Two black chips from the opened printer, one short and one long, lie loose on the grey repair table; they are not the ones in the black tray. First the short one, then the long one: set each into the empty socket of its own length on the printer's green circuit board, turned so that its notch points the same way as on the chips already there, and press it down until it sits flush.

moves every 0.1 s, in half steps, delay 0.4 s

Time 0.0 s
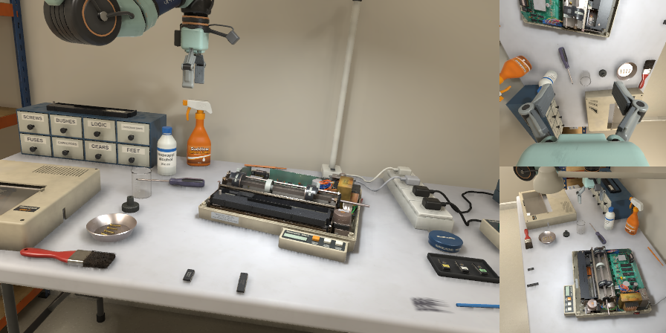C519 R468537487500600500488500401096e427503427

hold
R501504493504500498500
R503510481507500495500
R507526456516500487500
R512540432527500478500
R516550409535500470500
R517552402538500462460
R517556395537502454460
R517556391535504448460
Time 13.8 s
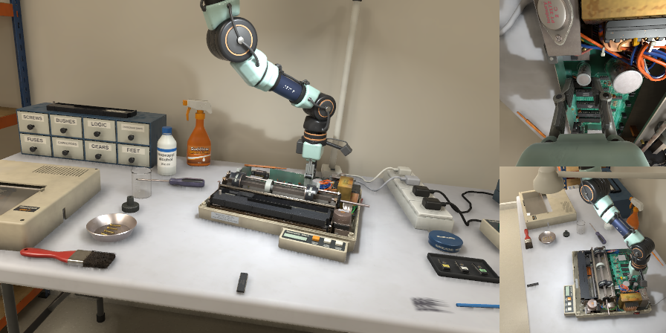C519 R552605511502600506468506405031e489509480

R497502499
R497498499
R500498500
hold
hold
hold
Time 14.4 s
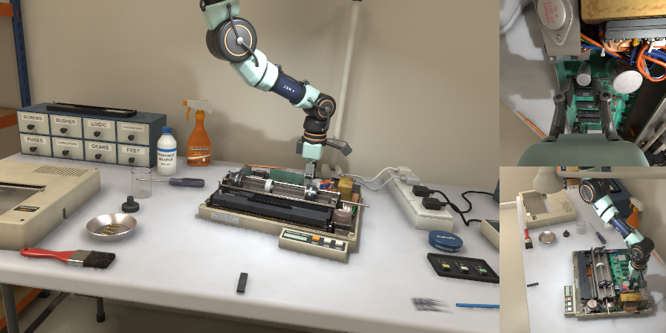C519 R551605511502600507468507405031e489509480

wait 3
R498502501
hold
R501504502
R501504502
R498502501
R496500502
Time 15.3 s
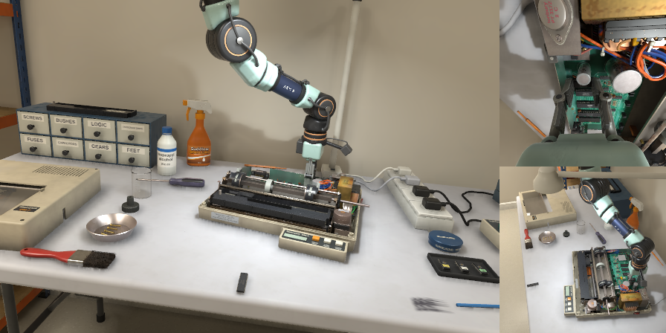C519 R551604511502600506468507405031e489509480

R494500502
R493500503
hold
R494500502
R500500500
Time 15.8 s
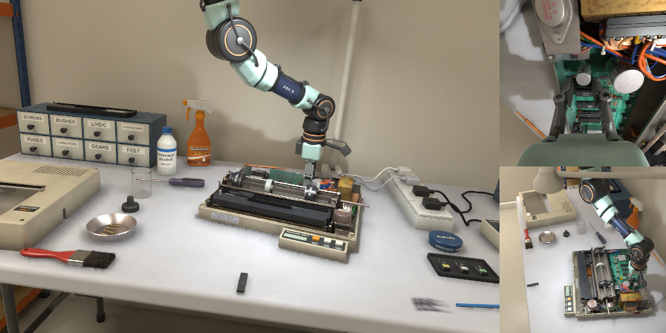C519 R551605511503600506469507405031e489509480

R506500498
R503502497
R497502499
R497502499
R497502499
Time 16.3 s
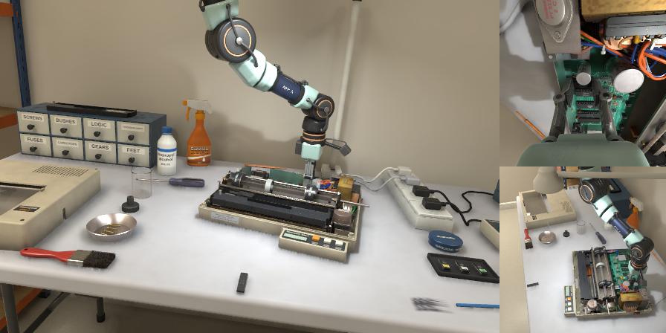C519 R551605511503600506469507405031e489509480

hold
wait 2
R499500498500500500510
R499500498500500500504
hold
hold
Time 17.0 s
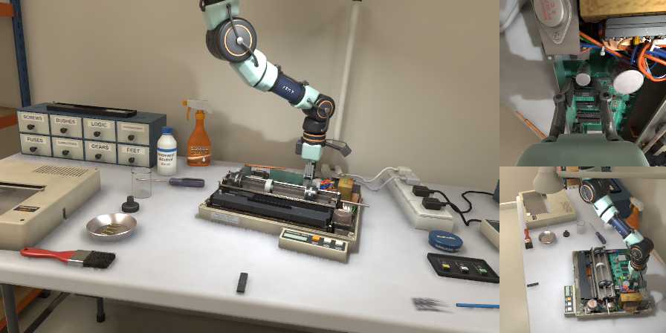C519 R551605511503600507469507405031e489509480

hold
hold
hold
R500492500
R498486501498500501500
